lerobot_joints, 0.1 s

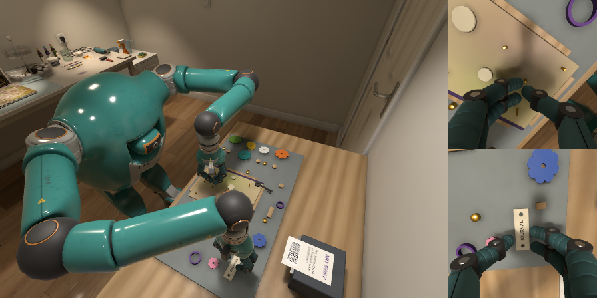R joints 110 59 -77 81 96 -87 49, 595 -194 54, 0 1 -100, 100 -4 0, 20, tips 0 -19 146, 12 18 146, -12 18 146. L joints 112 43 -71 112 -87 92 -56, 414 9 59, 1 0 -100, -86 -51 -1, 0, tips 0 7 145, 12 -7 146, -12 -8 146. Torso joints 386. Base. Camera 690 -394 641, -36 64 -67, 88 47 -3
{"right_j1.pos": 110.4, "right_j2.pos": 59.2, "right_j3.pos": -76.8, "right_j4.pos": 81.1, "right_j5.pos": 95.9, "right_j6.pos": -87.4, "right_j7.pos": 48.9, "right_grip.pos": 16, "right_thumb_x.pos": 0.0, "right_thumb_y.pos": -19.4, "right_thumb_z.pos": 145.7, "right_index_x.pos": 11.5, "right_index_y.pos": 17.9, "right_index_z.pos": 146.1, "right_middle_x.pos": -11.5, "right_middle_y.pos": 17.9, "right_middle_z.pos": 146.1, "left_j1.pos": 112.2, "left_j2.pos": 43.0, "left_j3.pos": -71.2, "left_j4.pos": 111.9, "left_j5.pos": -87.3, "left_j6.pos": 91.8, "left_j7.pos": -55.8, "left_grip.pos": 0, "left_thumb_x.pos": 0.0, "left_thumb_y.pos": 7.3, "left_thumb_z.pos": 144.7, "left_index_x.pos": 11.5, "left_index_y.pos": -7.4, "left_index_z.pos": 146.0, "left_middle_x.pos": -11.5, "left_middle_y.pos": -8.4, "left_middle_z.pos": 145.9, "t1.pos": 385.9, "forward.pos": 0.0, "left.pos": 0.0, "turn_left.pos": 0.0}

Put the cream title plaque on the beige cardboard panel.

{"right_j1.pos": 110.4, "right_j2.pos": 59.2, "right_j3.pos": -76.8, "right_j4.pos": 81.1, "right_j5.pos": 95.9, "right_j6.pos": -87.4, "right_j7.pos": 48.9, "right_grip.pos": 16, "right_thumb_x.pos": 0.0, "right_thumb_y.pos": -18.9, "right_thumb_z.pos": 145.3, "right_index_x.pos": 11.5, "right_index_y.pos": 17.8, "right_index_z.pos": 146.2, "right_middle_x.pos": -11.5, "right_middle_y.pos": 17.8, "right_middle_z.pos": 146.2, "left_j1.pos": 112.9, "left_j2.pos": 43.2, "left_j3.pos": -70.5, "left_j4.pos": 111.8, "left_j5.pos": -86.4, "left_j6.pos": 92.5, "left_j7.pos": -55.9, "left_grip.pos": 23, "left_thumb_x.pos": 0.0, "left_thumb_y.pos": 24.3, "left_thumb_z.pos": 145.6, "left_index_x.pos": 11.5, "left_index_y.pos": -22.8, "left_index_z.pos": 147.0, "left_middle_x.pos": -11.5, "left_middle_y.pos": -22.8, "left_middle_z.pos": 147.0, "t1.pos": 385.9, "forward.pos": 0.0, "left.pos": 0.0, "turn_left.pos": 0.0}
